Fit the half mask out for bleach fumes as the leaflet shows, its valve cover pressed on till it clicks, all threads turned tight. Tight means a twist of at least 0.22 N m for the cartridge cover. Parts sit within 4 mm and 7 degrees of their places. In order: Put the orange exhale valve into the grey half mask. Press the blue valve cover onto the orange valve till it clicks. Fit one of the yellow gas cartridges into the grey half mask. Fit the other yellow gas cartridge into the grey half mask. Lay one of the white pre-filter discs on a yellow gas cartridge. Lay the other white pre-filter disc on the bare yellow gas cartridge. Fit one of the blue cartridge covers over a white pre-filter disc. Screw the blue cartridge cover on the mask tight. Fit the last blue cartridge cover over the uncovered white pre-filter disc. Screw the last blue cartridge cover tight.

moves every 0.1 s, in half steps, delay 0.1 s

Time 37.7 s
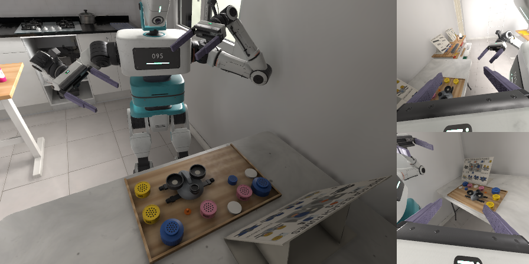C537 R421599428589539477463533413128e332616498 L493558447435541435430502571128e584589485

hold
B504500501
B516500504
B531500507
B545500510
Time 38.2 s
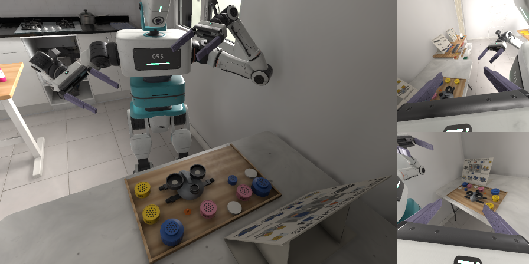C537 R423599424589539477464533413128e333616495 L495558444436540435429503571128e585589483

B553501513
B557501514
B555501513
B549500511
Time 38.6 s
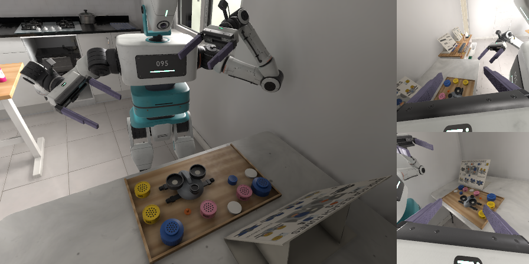C537 R433599400590539481467533412128e340616470 L504558422439541432427502568128e592589467

B539500509
B525500506
B510500503
hold
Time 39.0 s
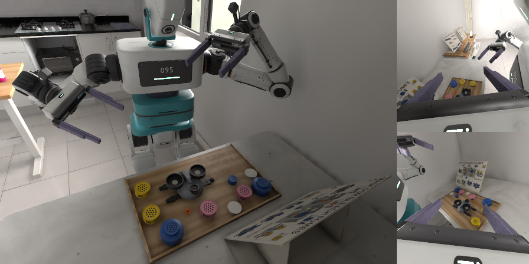C537 R440599384590539484469533411128e346616449 L511559408440541431425502566128e598589454

hold
hold
hold
hold
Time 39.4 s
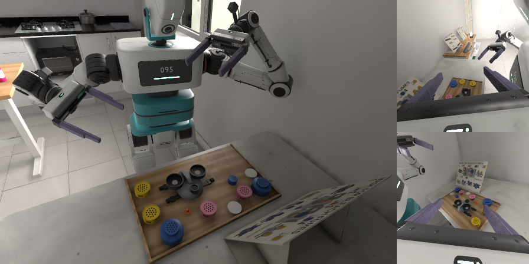C537 R439599385590539483469533411128e346616449 L510558409440541431425502566128e598589454

hold
R511502497504498497460 L502508492508506497460
R525504495509494491460 L507516481519512494460
R548510489516490486460 L515528463534524491460
R568514486524488481500 L521540450547532488460
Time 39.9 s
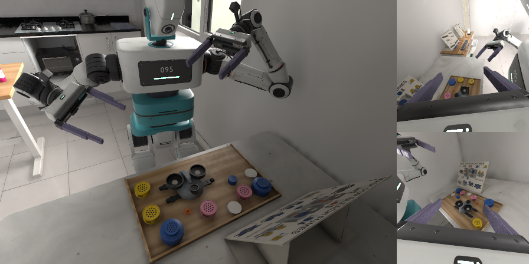C537 R442599385592537487472537411128e346615447 L511560407438546437428499570122e597589452

R577516481526488480460 L525546443552536486466
R578516480526486480460e483446415 L525546443551536484500e473462443
R570516482523488485460e489440413 L524538449543530486500e482450461
R556516484518494491460e500454426 L523530456532520490500e485458472
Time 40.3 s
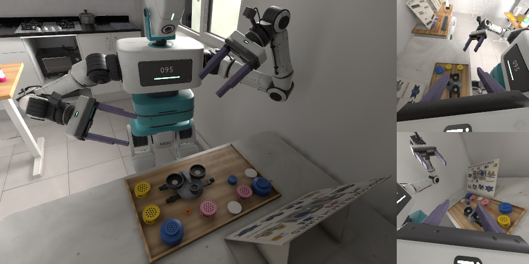C537 R458603381597524503489556418074e342606431 L516569396432570477448476582088e591585439

R549512485513496493478 L520526461524514492500e485464477
R545514483512496495500e520502443 L519524463523514494500e480466474
R550516481513496497500e537540445 L520526456522512493500e475464469
R560520479512496502500e552560443 L522530448520510492500e471462469
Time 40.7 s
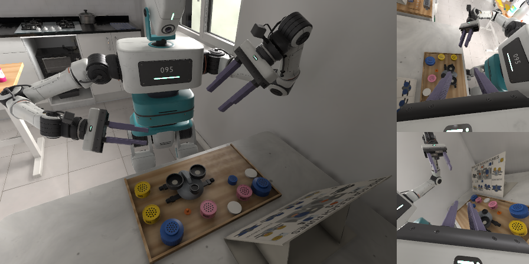C537 R470606378598518510496566425030e344601416 L521576387435576504458460582067e587577433

R566524478510496507500e558554440 L525534443519510494500e466458466
R572532474505498516500 L527540435513504496500e465460468
R578542471501500528500 L531546424505496496500e470464480
R579554464493504544500 L533552414490486497500e486478493
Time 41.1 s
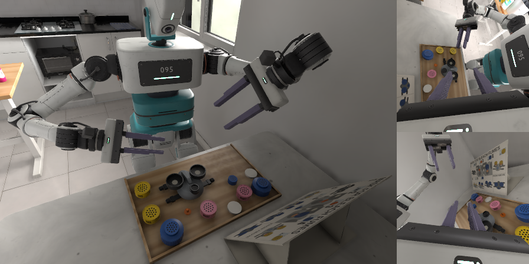C537 R484612373596523515494571430030e357612402 L526583374439577520463450578067e580568425

R573564459484506557500 L532558408476476499500
R559574452468508567500 L531564406461470502500
R543582443452508570500 L529568405448468505500
R521584439438500551500 L527572417441478501500
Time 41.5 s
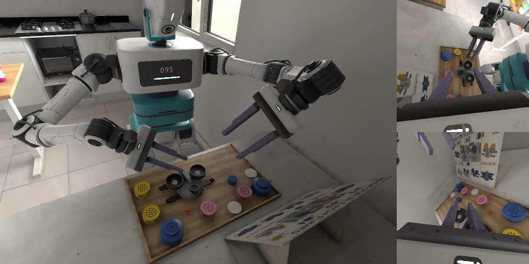C537 R500626365580559508467554423030e377608381 L532596355437578499451462578067e580569426

R503584438429490524500 L522576431438492497500
R493576456444486505500 L513572453453504496500
R493562478464488495500 L508566475473508495500
R496546491482492495500 L506548489488506498500
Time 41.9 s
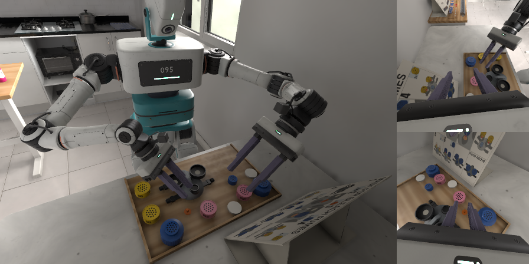C537 R502644353565573479463507407030e385608377 L537612340439571464445495584067e589583436

R498528499 L501530498
R498512499 L500512500
R498506499
hold
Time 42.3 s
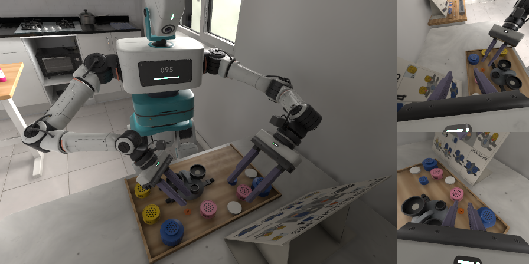C537 R502651352567570476466500406030e383612380 L538619339439569462448500585067e590587437

hold
R504510500
R508524497
R511544497 L500502500
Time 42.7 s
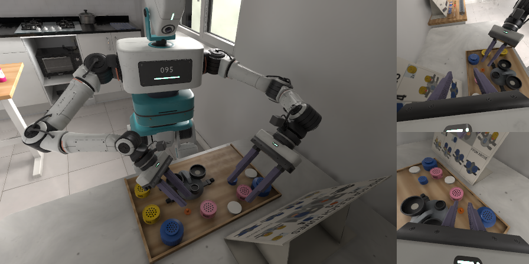C537 R502652352567570476466500406030e383612381 L538619339439569462448500585067e590587437

R513554496
R511548497
R505532498
R502516501
